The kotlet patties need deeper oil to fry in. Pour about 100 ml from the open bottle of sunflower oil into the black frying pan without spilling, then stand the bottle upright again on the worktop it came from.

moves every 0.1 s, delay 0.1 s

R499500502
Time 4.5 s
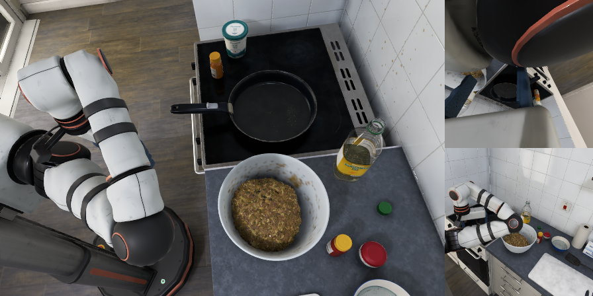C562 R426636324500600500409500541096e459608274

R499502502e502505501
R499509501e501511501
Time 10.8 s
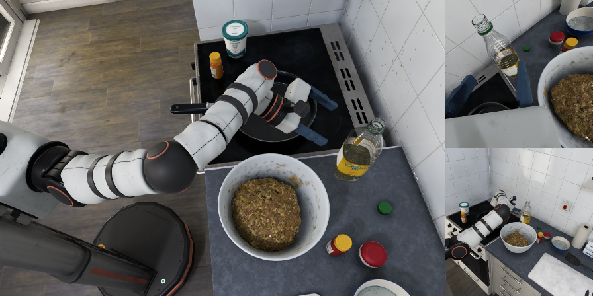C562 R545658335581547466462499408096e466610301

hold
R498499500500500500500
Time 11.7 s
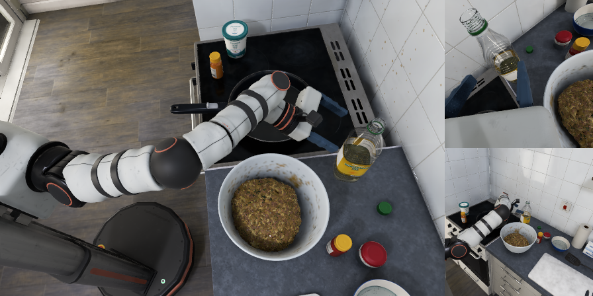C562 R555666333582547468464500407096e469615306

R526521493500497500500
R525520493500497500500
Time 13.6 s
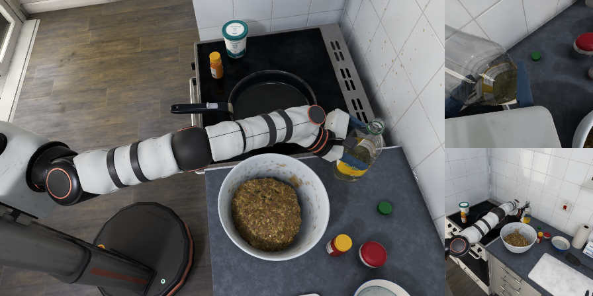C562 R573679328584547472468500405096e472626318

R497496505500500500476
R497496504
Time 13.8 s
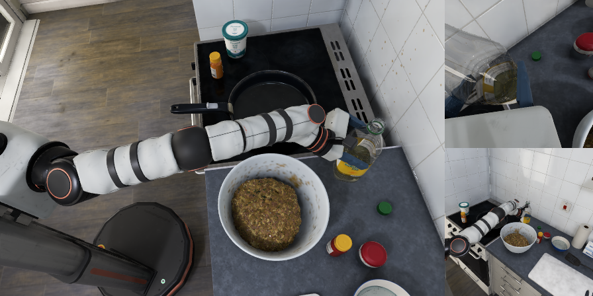C562 R573678329584547472468500405096e472625318

hold
hold
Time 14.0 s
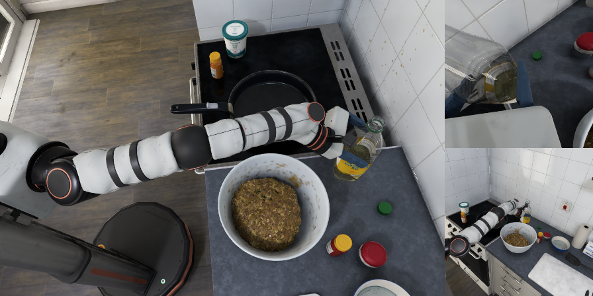C562 R572678329584547472468500405089e472625318

hold
hold
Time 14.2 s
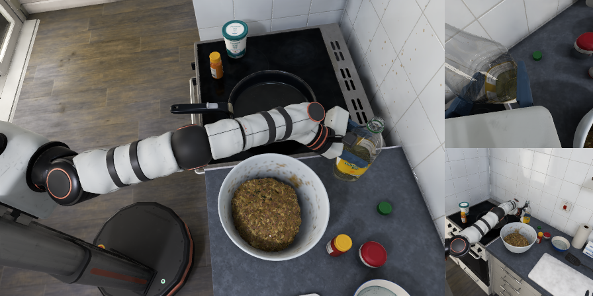C562 R572678329584547472468500405075e472625318

R498498500
R497492500500500500497
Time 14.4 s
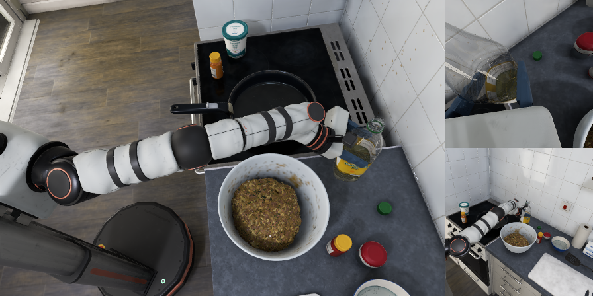C562 R572678329584547472468500405074e472625318

R496485501499499500500
R494478503497497500500
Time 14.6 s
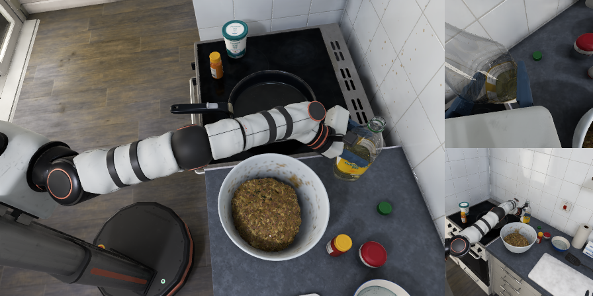C562 R572677330583547472468499405074e471625318

R492474506494495501500
R492477508491493502500
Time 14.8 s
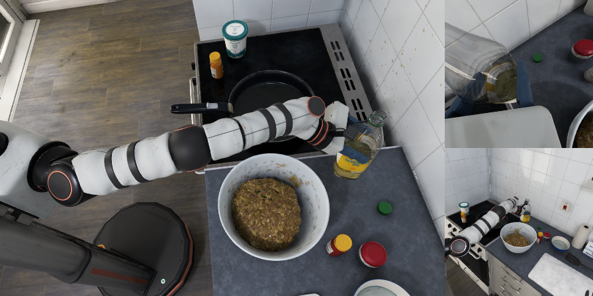C562 R571671331584547473472494404074e471620315

R493482508488491503500
R495486508486490503500
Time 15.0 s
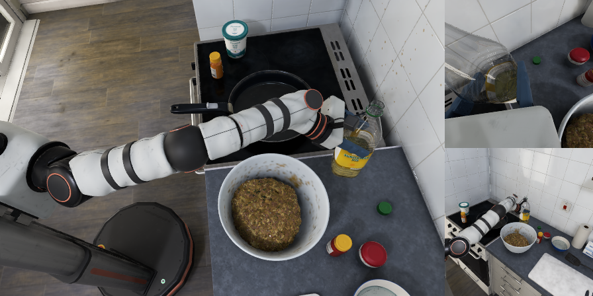C562 R570667333585546474479484404074e470618314

R495488509485491502500
R493489510485491502500
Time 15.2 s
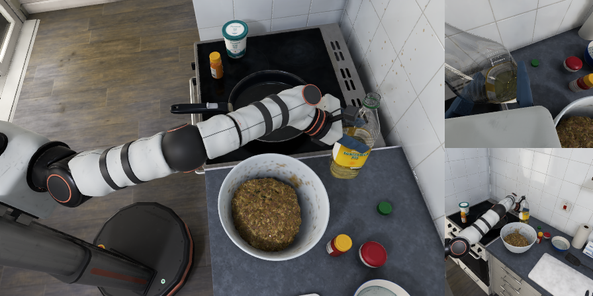C562 R570665334585546475485475404074e470618314

R492491511485490502500
R492492511485490501500
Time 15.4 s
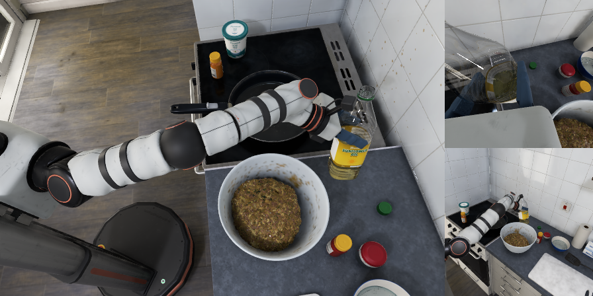C562 R568664337586544475492463407074e469616315

R492493512485491500500
R491494513485491499500
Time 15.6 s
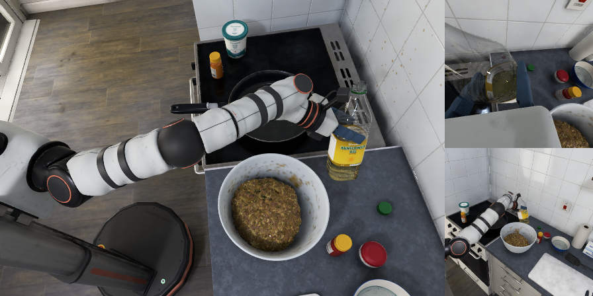C562 R567662340588541477501450413074e468615316

R490495513485490499500
R489495513485490499500
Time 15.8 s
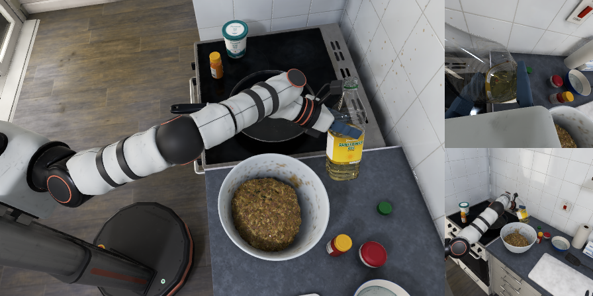C562 R565662343590537479506440420074e468613316

R489496514485491498500
R488498514485491498500
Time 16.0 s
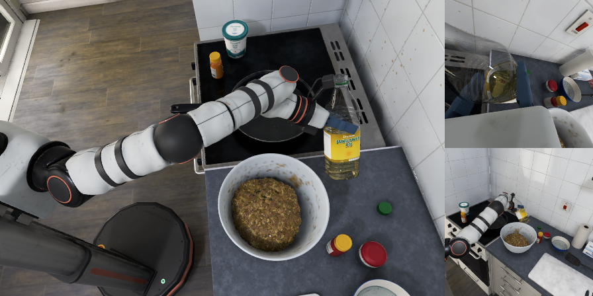C562 R564661345592535481510433426074e468613316

R488500515485491498500
R487500515485490497500
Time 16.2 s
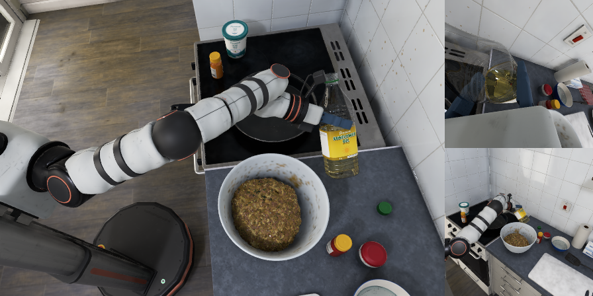C562 R561661350594530485514423438074e467611318

R487501515485490496500
R487501514486491495500
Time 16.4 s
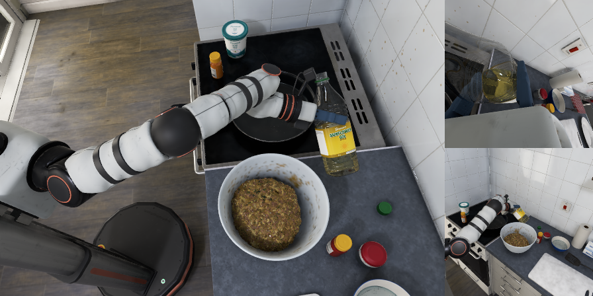C562 R558662353596525489516416448075e466611319

R488501513486492496500
R489502510488494496500
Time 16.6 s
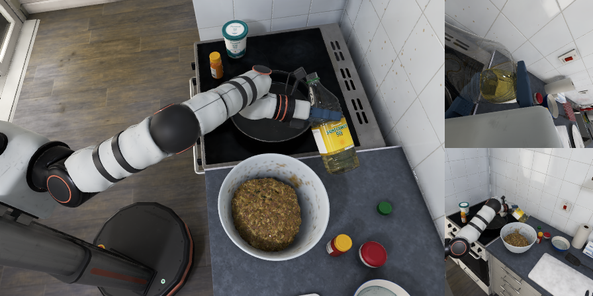C562 R557663355597522492516412456075e466611320

R491501508491495496500
R493500506494496497500
